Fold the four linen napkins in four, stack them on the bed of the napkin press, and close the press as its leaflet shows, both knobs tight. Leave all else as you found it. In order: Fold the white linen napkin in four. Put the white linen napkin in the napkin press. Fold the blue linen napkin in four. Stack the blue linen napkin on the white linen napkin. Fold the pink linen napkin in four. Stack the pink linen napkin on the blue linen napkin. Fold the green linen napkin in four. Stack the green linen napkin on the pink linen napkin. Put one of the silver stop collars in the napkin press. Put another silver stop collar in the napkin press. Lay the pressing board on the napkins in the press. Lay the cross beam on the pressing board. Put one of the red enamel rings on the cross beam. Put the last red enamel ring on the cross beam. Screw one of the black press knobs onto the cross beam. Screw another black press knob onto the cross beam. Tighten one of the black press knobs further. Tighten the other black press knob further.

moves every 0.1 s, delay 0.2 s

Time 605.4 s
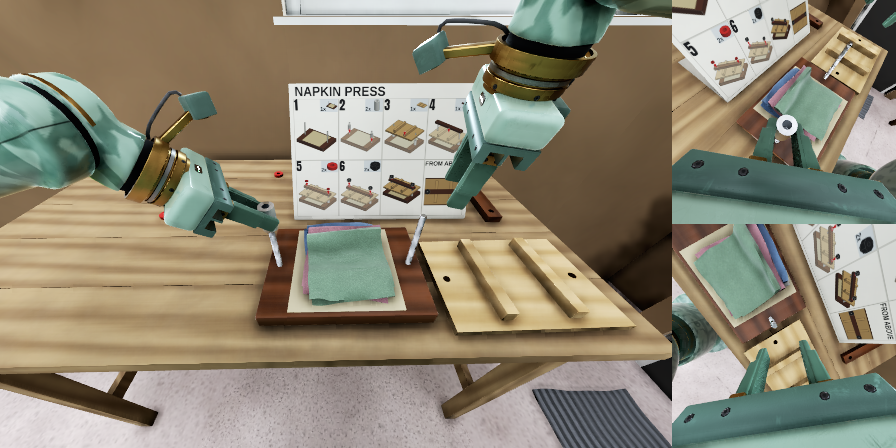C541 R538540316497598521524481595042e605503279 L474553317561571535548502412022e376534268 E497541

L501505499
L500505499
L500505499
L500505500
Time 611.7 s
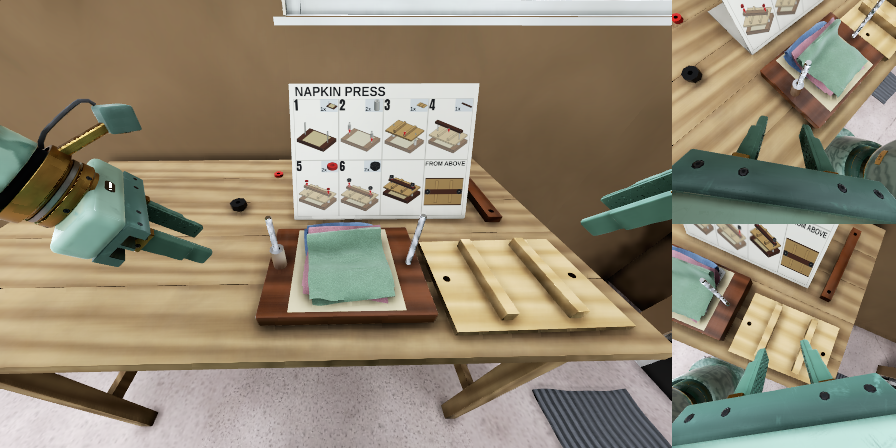C541 R578540303486587547581482556045e636530240 L450554306541584536558506419045e367530252 E497541

R523502496503507507500 L496484494492490510500
R522501496503507507500e500516476 L496483494492489510500e508485506
R521501496503507507500 L497482493492489511500e516467508
R520502497503507507500 L498482493492489511500
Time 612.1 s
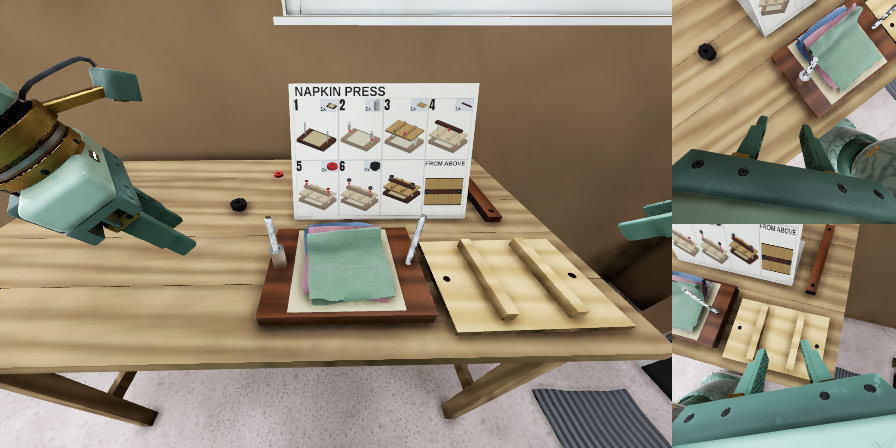C541 R590542301483582554590491543045e637542227 L448547303521593529569507428045e374518260 E497541

R518502499503507507500 L499483494493490510500
R513501499503505505500 L499487496494493508500
R508500499502503503500 L499491497496495505500
hold
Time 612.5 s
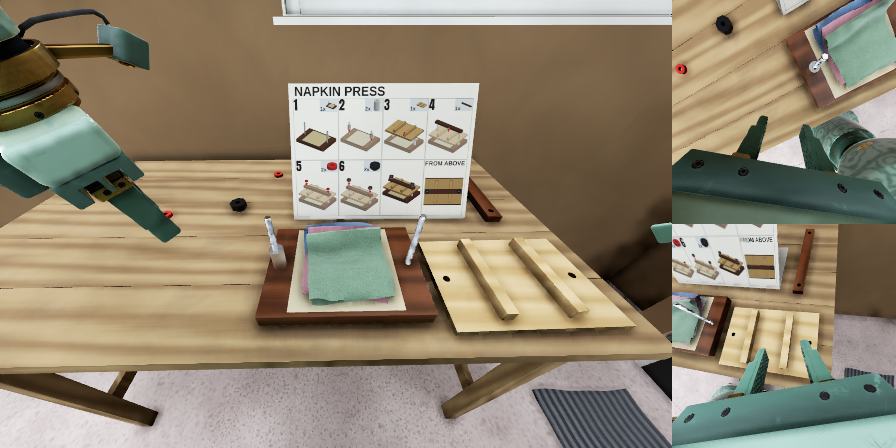C541 R597542300480578559594498534045e636547221 L447540300504598521578510438045e380506261 E497541

hold
hold
hold
hold
